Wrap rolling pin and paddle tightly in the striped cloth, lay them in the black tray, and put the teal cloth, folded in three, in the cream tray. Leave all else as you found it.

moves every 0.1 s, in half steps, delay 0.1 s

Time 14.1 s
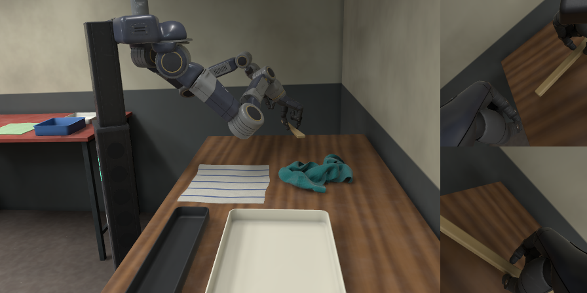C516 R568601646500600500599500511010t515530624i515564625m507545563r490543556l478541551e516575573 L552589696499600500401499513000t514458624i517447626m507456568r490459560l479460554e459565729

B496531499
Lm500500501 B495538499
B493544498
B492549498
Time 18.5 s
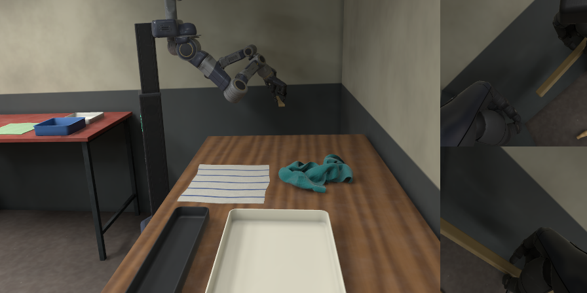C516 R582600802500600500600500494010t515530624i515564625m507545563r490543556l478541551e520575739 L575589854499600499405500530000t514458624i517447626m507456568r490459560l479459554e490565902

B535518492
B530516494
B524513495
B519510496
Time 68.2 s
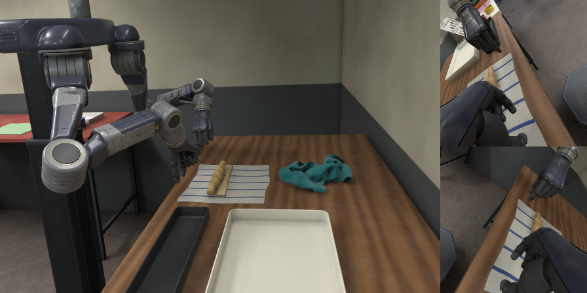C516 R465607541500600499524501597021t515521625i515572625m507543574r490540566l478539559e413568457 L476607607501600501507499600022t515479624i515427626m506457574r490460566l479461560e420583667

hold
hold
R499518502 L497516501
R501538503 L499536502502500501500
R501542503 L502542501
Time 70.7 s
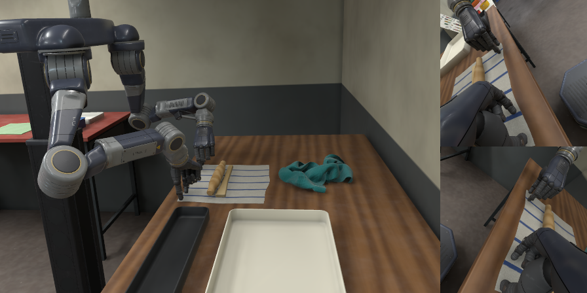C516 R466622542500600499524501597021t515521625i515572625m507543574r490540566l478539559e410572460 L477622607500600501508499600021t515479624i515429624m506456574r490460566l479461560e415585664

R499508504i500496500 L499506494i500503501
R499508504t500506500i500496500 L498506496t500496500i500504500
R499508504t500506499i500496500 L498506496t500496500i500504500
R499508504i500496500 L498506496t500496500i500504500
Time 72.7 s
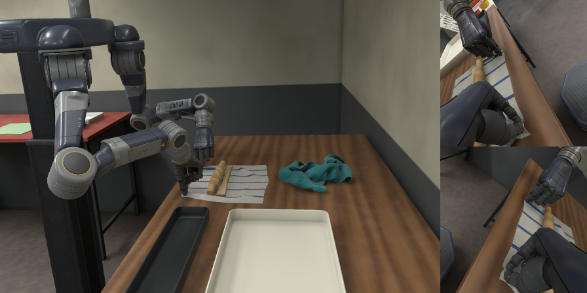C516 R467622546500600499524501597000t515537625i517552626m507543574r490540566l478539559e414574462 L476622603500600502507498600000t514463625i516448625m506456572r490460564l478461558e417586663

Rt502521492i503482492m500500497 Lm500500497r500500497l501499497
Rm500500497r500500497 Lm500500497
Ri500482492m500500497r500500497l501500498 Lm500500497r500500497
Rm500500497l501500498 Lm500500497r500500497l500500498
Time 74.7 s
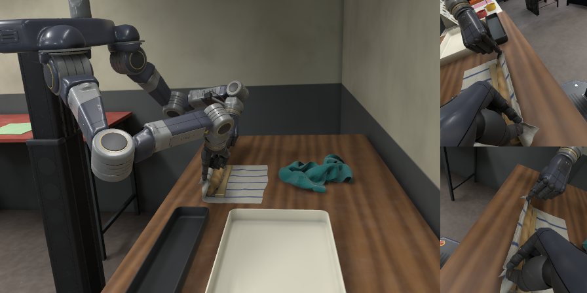C516 R485609542466594503523505597000t512541624i516553626m507545563r490543556l478542551e437566466 L495609601466594507508496600000t514463625i517449626m507455563r489457556l478458551e451576664

R558534488506500535500 L558532492506498535500
R555546488504500527500 L555546493504498527500
R537540491502500516500 L540540497505500515500
R515520495 L516520501
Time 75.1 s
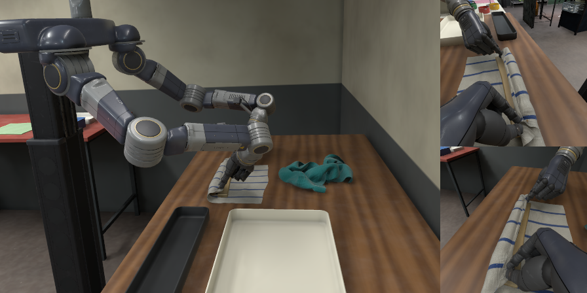C516 R498616540444582508522506597000t512541624i516553626m507545563r490543556l478542551e453562478 L507616599445583510509494599000t514463625i517449626m507455563r489457556l478458551e470567652

L501504503501500498500
hold
R495500497
hold
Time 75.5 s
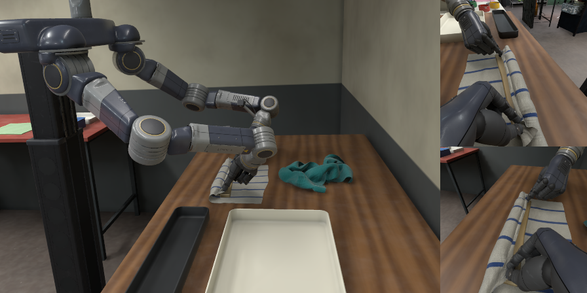C516 R499617540443582508522506597000t512541624i516553626m507545563r490543556l478542551e455562481 L508617599444582510509494599000t514463625i517449626m507455563r489457556l478458551e473566649

hold
Rt504516494i503484493m500500501r500500501l500500501 Lt503481494i503515494m500500501r500500501l500500501
Rt503506497i501494497m500499505r500498503l500500503 Lt502491497i501504498m500501505r500502504l501501504
Rt503495499i500505499m500498508r500498506l501498507 Lt502502499i499494500m500499508r500502508l501502507
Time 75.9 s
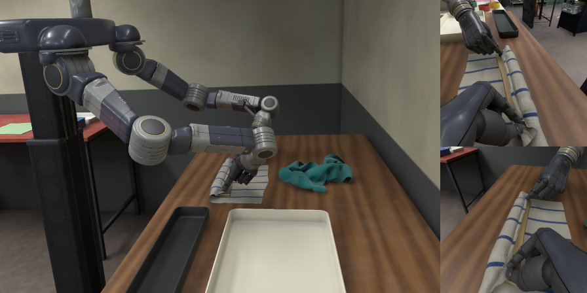C516 R499617540443582508522506597000t512541624i516553626m507545563r490543556l478542551e455562481 L509617599444582510509494599000t514462625i518448626m507455563r490457556l478458551e473566649

Rt503491500i499508499m500500506r500498508l501498504 Lt501507499i496491499m500501510r500502508l500502504
Rt503491501i499509500m500500504r500499507l500499503 Lt502508500i497491499
Rt501494501i499506501m500500502l500500502 Lm500500502r500501503l500500502
Rt500498500m499500502 Lt500502500i500498500m500500501
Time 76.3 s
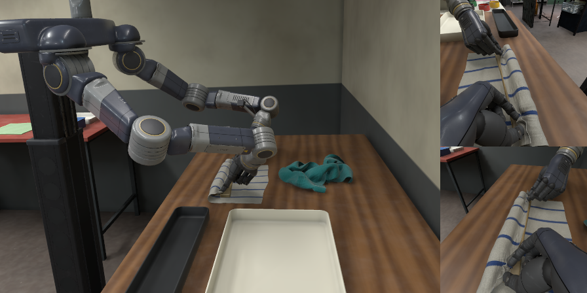C516 R499617539443582507522506597005t515533624i516561625m507544571r490540565l478540557e455562481 L509617599444582510509494599005t515467624i516439625m507456574r490459565l478460556e473566649

Rm499500502 Lt500501500i500498500
R514492497498500492500t500498500i500502500m500500502l500500501 L513494499498500492500t500502500i500498500l501500501
R539484492497500479500t500499500i500500499m500500502 L537486498496500481500
R554476487495500468500t500495500i500505499 L553480496494502470500t500505500i500495500e516476501
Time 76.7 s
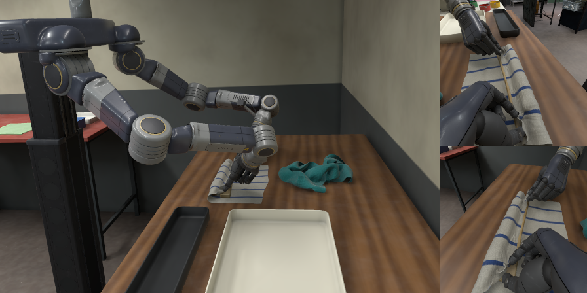C516 R502617539447585507522506597007t515531624i516563626m506543573r490540566l478540558e455562481 L511617599448585509509494599008t515469624i516437625m507456574r490460566l478460559e473566649

R556474484495500461500t500498500i500502500 L558478495493502462500t500502500i500498500l500501501e511478509
R551472481494500458500t500493500i500507500l501499501 L556474498494500458500t500506500i500494500e502486516
R544474481492500457500t500498500i500502500 L549472501494500458500t500502500i500498500e492494519
R539476480492500457500t500493500i500506500 L543474499494500458500t500506500i500494500e489500521
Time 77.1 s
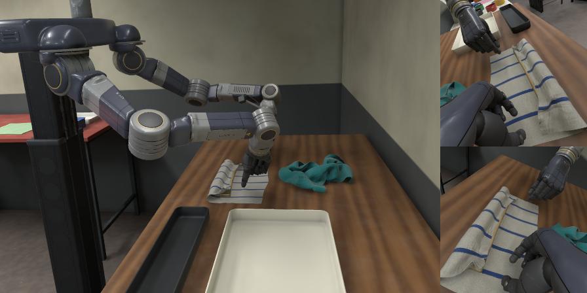C516 R515611535474597502524504597014t515526624i516567625m506544574r490540566l479539559e455558477 L526612598475597506508496600015t515474624i516433625m507456574r490460566l478461559e474562652

R534478481493500460500i499504500e482494472 L540476500492500457500e483506522
R523482486495500471500t500496500e487492480 L528482501495500468500
R509492494499500487500 L509490501i499499500
Ri500501500
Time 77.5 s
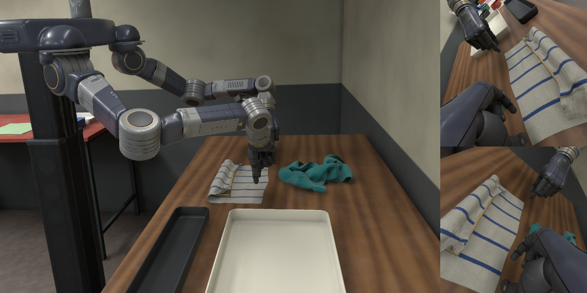C516 R523607531500600498524502597021t515522624i515572625m506544574r490540566l479539560e452556471 L534608598500600502508498600021t515478624i516428625m507456574r490460566l478461559e471563656

R497500501
hold
hold
R496498499
R494498498 L496500499
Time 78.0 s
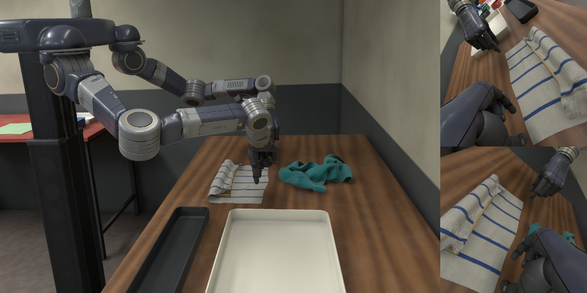C516 R523608531500600498524502597022t515521624i515572625m506544574r490540566l479539560e451556471 L534608598500600502508498600022t515478624i515428625m507456574r490460566l478461559e471563657

hold
hold
R497504501 L497504498
R497526501 L496524495
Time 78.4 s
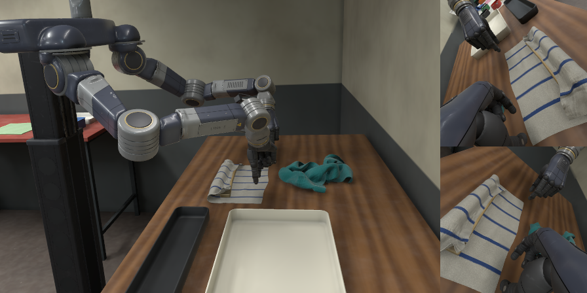C516 R522608531500600498524502597022t515521624i515572625m506544574r490540566l479539560e451556471 L534608598500600502507498600022t515478624i515428625m507456574r490460566l478461559e471563657

R496550499501500498500 L495548492
R494560498 L495558490498500499500
R494556498 L495554490
R494534501 L496532495
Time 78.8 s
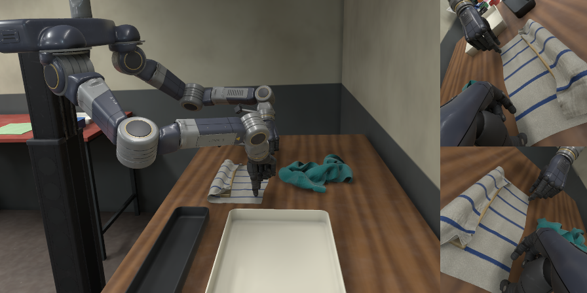C516 R522619531500600499524501597022t515521624i515572625m506544574r490540566l479539560e449561473 L533619596500600501507499600022t515478624i515428625m507456574r490460566l478461559e469567654

hold
hold
L498498499
hold
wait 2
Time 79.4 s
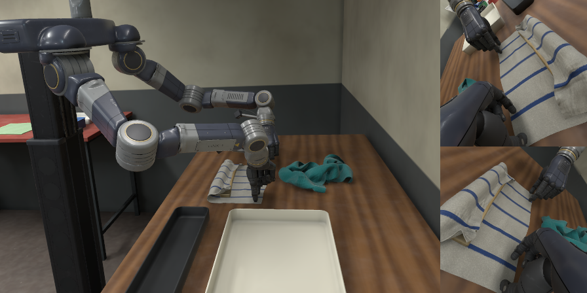C516 R522622531500600499524501597022t515521624i515572625m506544574r490540566l479539560e449563474 L533622596501600501507499600022t515478624i515428625m507456574r490460566l478461559e469568653

R498498499
hold
R500498500
L498498499
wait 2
R497500498 L497500501
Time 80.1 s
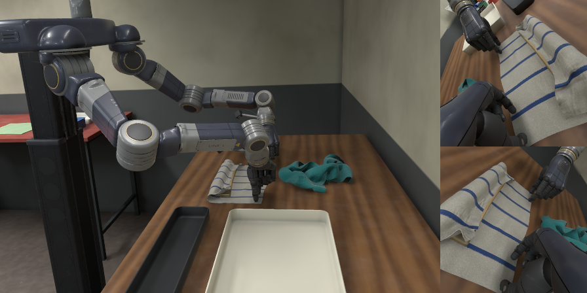C516 R522621531500600499524501597022t515521624i515572625m506544574r490540566l479539560e449563474 L534621596501600501507499600022t515478624i515428625m507456574r490460566l478461559e469568653

R497504498 L497502501
R497508501 L497506501
R497510501 L498508499
R497512501t500505500i500497500 Lt500495500i500503500
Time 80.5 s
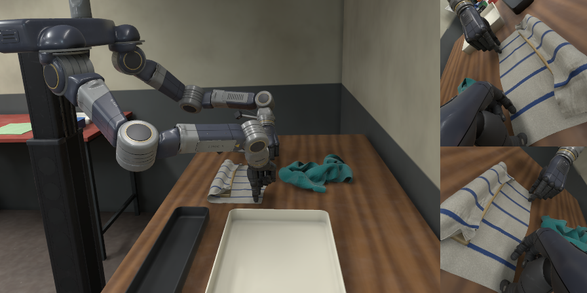C516 R522622531501600499525501597022t515521624i515572625m506544574r490540566l479539560e449563474 L533622596501600501507499600021t515478624i515428625m507456574r490460566l478461559e469568653

R498512503 L499508497
R499510504t500505500 L499508494
R498510506t500505500i500497500 L499508494t500496500i500503501
R500510507t500505500i499497500 L499508494t500496500i500503501
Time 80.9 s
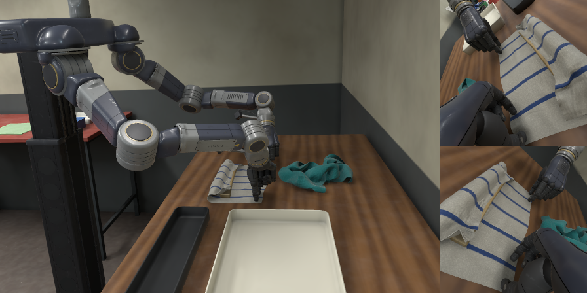C516 R522622532501600499525501597018t515524624i515569625m506544574r490540566l479539560e449563475 L533622595501600501507499600017t515475624i515432625m507456574r490460566l478461559e469568652

R500510507 L497508493t500496500i500503501
R498510506t501500500i499497501 L499508494t500496500i500504500
R498510506i500497501 L498508496t500496500i500504500
R499510509i500497501 L498508496t500495500i500503501
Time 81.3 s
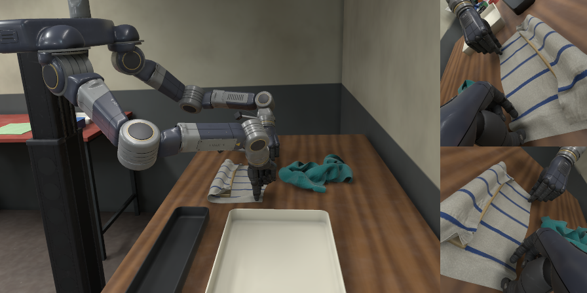C516 R522622533501600498525501597015t515524625i515565625m506543574r490540566l479539560e450563475 L533622594501600500507500600011t515472625i515437625m507456574r490460566l478461559e470568651

R498510506i500496500 L497508493t500495500i500503501
R498510506t500501500i501496500 Lt500494500i500504501
R498510506i501496500 L498510496t500495500i501504500
R497510508i501496501 L498510496502500501500t500495500i501505500
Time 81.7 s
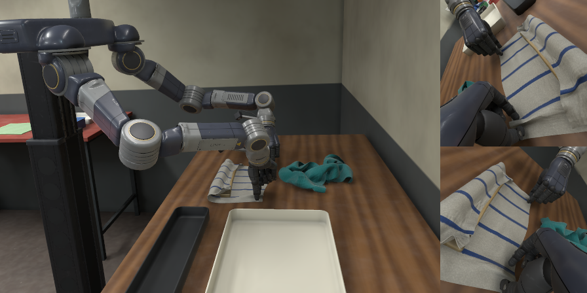C516 R523622534501600499525501597014t515522625i516559625m506544574r490540566l479539560e450563476 L533622592501600500507500600002t515466625i516443626m507456574r490460566l478461559e470569651

R497508508i500496501 L498508496t500494500i501505500
Ri500496500 L496508495t500493500
R495510504i501495500 Lt500492499i501505499
R496510502i501495499 Lt500490499i500505499
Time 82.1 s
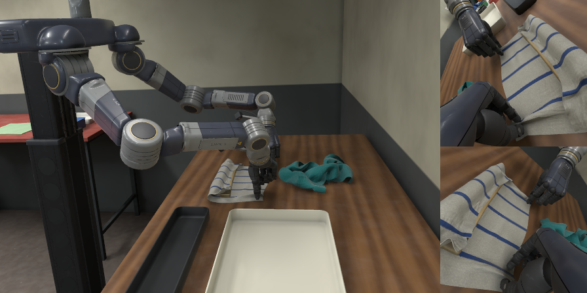C516 R523622536501600499525501597010t515523625i516553626m506544574r490540566l479539560e451563477 L534622592501600501507499600000t515464626i517448626m507456574r490460566l478461559e470568651

Lt500490499i500505499
Ri500496499 Lt500490499
Rt501508499 Lt501488496i501507498
Rt501515497i501491496m500500498r500501498l500501498 Lt502479493i503515494m500500497r500500497l501499498
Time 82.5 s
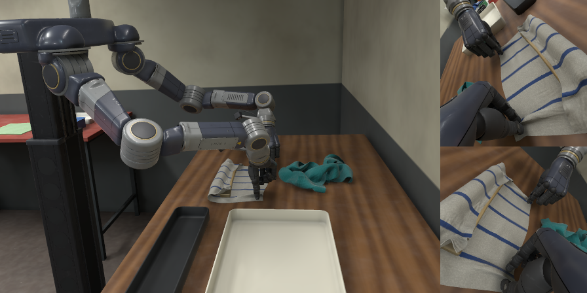C516 R523622536501600498525502597008t514523625i517548625m506544574r490540566l479539560e451563477 L533622592501600501507499600000t514463627i517449626m507456574r490460566l478461559e470568651

Rt500508500i500499500m500500501r500501500l500501500 Lt503473491i504521491
R497508501t501506500m500500501r500500501 Lm500500497l501499497
Rm500500501r500500501l500500501 Lm500500497r500500497l501500498
Rt501510497i501494497m500500497r500500498l500500498 Lm500500497l501500498
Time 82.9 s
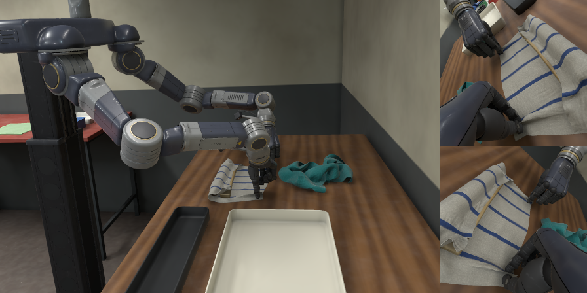C516 R523622535500600498525502597000t515531624i517546624m506544574r490540566l479540559e451563477 L533622591501600501507499600000t513462626i517449626m507456570r490460563l479460557e470568650

Rt502517495i503487494 Lm500500497r500500497l500500498
Ri503486494m500500497r500500497 Lm500500497r500500497l500500498
Rm500500497r500500497l501500498 L499508502m500500497l500500498
Rt502518495i503485493m500500497l501501498 Lm500500497r500499497l500499498
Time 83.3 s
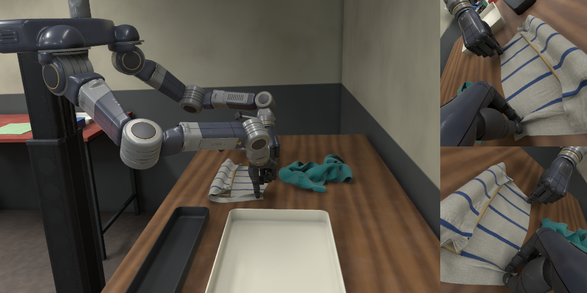C516 R523622535500600498525502597000t515532624i518545624m506544571r490540563l479540557e451563477 L533622591501600501507499600000t513462626i517449626m507456567r490460560l479460554e470568650

R497510501m500500497r500500497l501501498 Lm500500497l500499498
Rm500500497r500500497l500500498 Ll500499498
Rt502519494m500500497l500500498 Lm500499498r500499499
Rm500500497r500500497l500500498 Ll500499499
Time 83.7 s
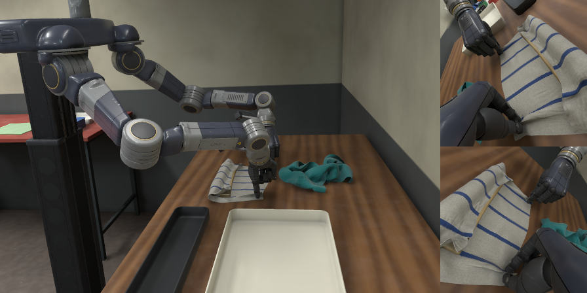C516 R523622535501600498525501597000t515532624i518545623m506544567r491540560l479540554e451563477 L533622591501600501507499600000t513461626i517449626m507456563r490459557l478459552e470568650

Rm500500497l500500498 Lr500499499
Rr499501498l500501498 Lr500499499
R494506501501500498500m500501498 L496504502r500499499
R488490500500500493500l500501499 L487488506498500492500r500498499
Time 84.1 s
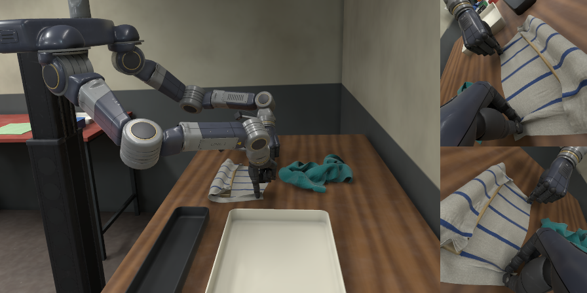C516 R523622535501600498525501597000t515532624i518545623m506544564r490541557l479541552e451563477 L533622591501600501507499600000t513461626i517449626m507455563r490458556l478458551e470568650

R479474499499500487500r500501499l500501499 L477472509498500484500
R473460497499500483500 L474458511498500482500
R473460497499498483500r500501499 L474460511498500484500
R485476497r500502499 L484478506498500492500
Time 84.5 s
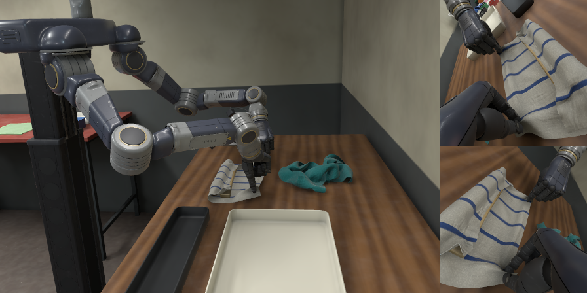C516 R520616535511599498525500597000t515532624i518545624m506545563r490542556l478542551e445564471 L530615593512599500507499600000t513461626i517448626m507455563r490457556l478458551e464572656

hold
hold
L502500501
hold
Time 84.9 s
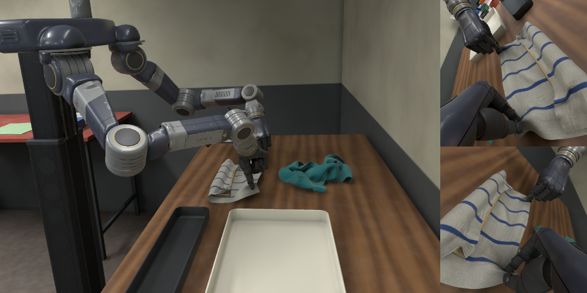C516 R519614535513599498524499597000t515533624i518545624m506545563r490543556l478542551e443564470 L529614594514599499507500600000t513461626i517448626m507455563r490457556l478458551e461573658

hold
L494498501
R497500498
hold
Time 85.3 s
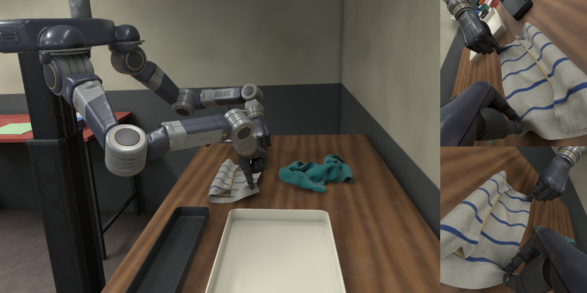C516 R519614535513599498524499597000t515533624i518545624m506545563r490543556l478542551e443564470 L528614594514599499507500600000t513461626i517448626m507455563r490457556l478458551e461573658

L499500502
hold
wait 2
R493496500498500499500 L493496500
R468480505497502493500e479498481 L468482505499500494500
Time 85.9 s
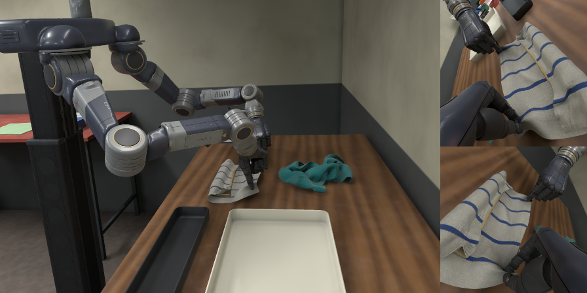C516 R519614535513599498524499597000t515533624i518545624m506545563r490543556l478542551e443564470 L529614594514599499507500600000t513461626i517448626m507455563r490457556l478458551e461573658

R440466508497502486500e457502467 L439468510499500487500
R421470511496500481500e439512465 L420470513498500482500e422532528
R416480512495500478500e429520473 L415482514496500476500t504475491e404540519
R420494513494500472500e419530481 L418494513497500472500
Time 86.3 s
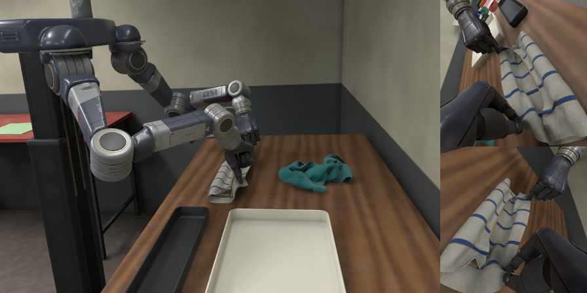C516 R508609536522597495525499597000t515533624i518545624m506545563r490543556l478542551e434566464 L518609596522597498507501600000t513461626i517448626m507455563r490457556l478458551e449578663

R423504512495500468500e408538491 L420504513496500469500e364564464
R436508511496500473500 L434510510496500473500e372558441
R451510506497500479500 L452510507497500479500e400532452
R459516504496500483500 L463512505498502482500e426498500
